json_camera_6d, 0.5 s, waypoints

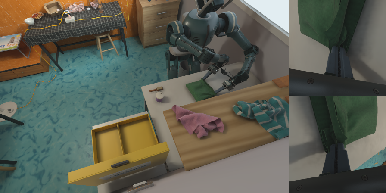R 526 -162 1155, -56 70 44, -68 -8 -73, 3. L 593 -38 1082, -64 55 53, 68 8 73, 2. Base. Camera 1730, -3 -50 -86
{"right": {"position": [0.526, -0.162, 1.155], "rotation": [0.473, 0.710, -0.521, -0.681, -0.081, -0.728], "gripper": 0.003}, "left": {"position": [0.593, -0.038, 1.082], "rotation": [-0.357, -0.830, 0.428, 0.678, 0.084, 0.730], "gripper": 0.002}, "base": [0.000, 0.000, 0.000]}

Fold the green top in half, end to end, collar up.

{"right": {"position": [0.526, -0.161, 1.156], "rotation": [0.472, 0.712, -0.521, -0.682, -0.079, -0.727], "gripper": 0.016}, "left": {"position": [0.593, -0.037, 1.083], "rotation": [-0.358, -0.828, 0.431, 0.685, 0.080, 0.724], "gripper": 0.016}, "base": [0.000, 0.000, 0.000]}
